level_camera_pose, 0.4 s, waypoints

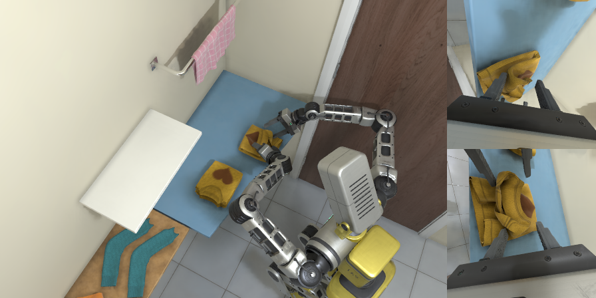R 210 1494 968, -76 65 -5, -62 -71 34, 60. L 155 1495 867, -36 64 68, -62 -71 34, 60. Base. Camera 1554, 0 86 50, 100 0 0
R553873492424565495438429534060 L539874467464564568438429534060 B500500500

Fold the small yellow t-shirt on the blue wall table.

R552873492427568493435433536066 L538873468468567567434433535066
